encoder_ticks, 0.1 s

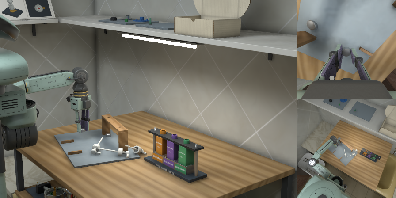R joints -88 99 81 101 -101 -97 58, 627 293 67, 0 0 -100, -96 -29 0, 24. Torso joints 621. Base. Camera -290 -1495 704, 57 78 -24, 81 -59 0
1048,3175,2966,3202,898,942,2711,24,621,0,0,2048

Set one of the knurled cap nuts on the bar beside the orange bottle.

1084,3216,2948,3203,856,932,2619,14,620,0,0,2048
